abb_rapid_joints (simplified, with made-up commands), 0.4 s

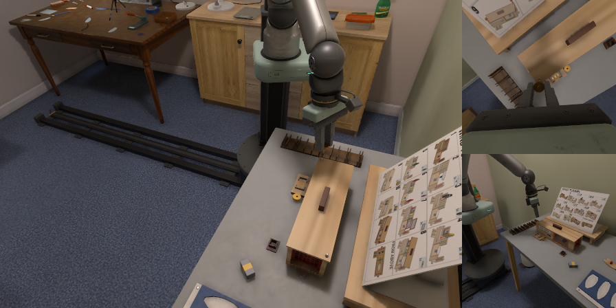R joints 13 40 23 94 -15 41 -21, 627 56 140, 14 10 -99, 58 -81 0, 22. Torso joints 458. Base. Camera 1229 -146 671, -73 -6 -68, -2 100 -6
MoveAbsJ [13.1,39.6,23.5,93.7,-14.8,41.3,-20.7], v10, fine, tool0;
g_MoveTo 21.6;
Set_torso [458.4];
Set_base [0.0,0.0,0.0];

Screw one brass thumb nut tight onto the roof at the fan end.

MoveAbsJ [12.1,42.3,22.2,94.3,-15.8,38.0,-20.1], v80, fine, tool0;
g_MoveTo 19.0;
Set_base [-0.1,-0.2,0.0];
